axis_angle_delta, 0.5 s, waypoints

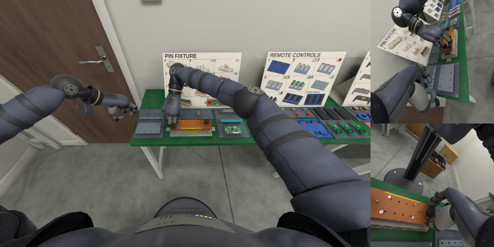R 509 48 877, 0 1 -100, -96 28 1, 32, tips 15 24 124, 24 70 126, 6 70 126, -10 40 66, -22 39 59. L 493 262 925, 0 0 -100, -58 81 0, 11, tips 18 -28 106, 17 -66 108, 7 -43 74, -10 -40 66, -21 -39 59. Base. Head 0 52. Camera 126 0 1348, 62 0 -79, 0 -100 0

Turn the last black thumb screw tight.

right position: 0.0 0.0 0.1; rotation: -0.03 -0.01 1.00 32.0; gripper: 3.2; thumb: 0.0 -0.1 0.0; index: 0.1 0.0 0.0; middle: 0.0 0.0 0.0; ring: 0.0 0.0 0.0; little: 0.0 0.0 0.0
left position: 0.0 0.0 0.0; rotation: -0.90 -0.42 -0.10 0.1; gripper: 1.2; thumb: 0.0 0.0 0.0; index: 0.0 0.0 0.0; middle: 0.0 0.0 0.0; ring: 0.0 0.0 0.0; little: 0.0 0.0 0.0
base: 0.0 0.0 0.0
head: -0.1 0.0
